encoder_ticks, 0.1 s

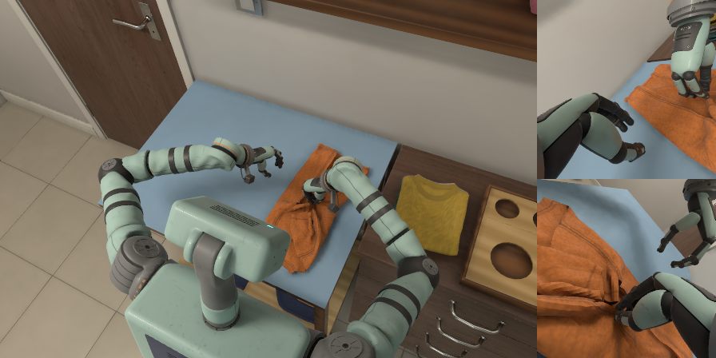R joints 74 31 -50 87 104 -86 0, 530 17 29, -1 -7 -100, 8 99 -7, 0, tips 13 35 104, 18 46 105, 3 43 105. L joints 64 69 -48 119 73 -66 71, 550 157 83, 7 -21 -98, -94 31 -13, 28, tips 13 -19 104, 18 -60 106, 3 -60 105. Torso joints 161. Base. Camera -49 -249 1125, 45 32 -83, 46 -89 -10
2894,2402,1482,3036,3229,1071,2051,0,13,35,104,18,46,105,3,43,105,2774,2829,1505,3401,2877,1292,2860,28,13,-19,104,18,-60,106,3,-60,105,161,0,0,2048

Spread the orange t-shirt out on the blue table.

2892,2402,1483,3037,3228,1072,2049,0,14,47,99,17,36,102,4,40,103,2773,2828,1505,3400,2875,1293,2861,28,12,-19,104,18,-60,106,3,-60,105,161,0,0,2048
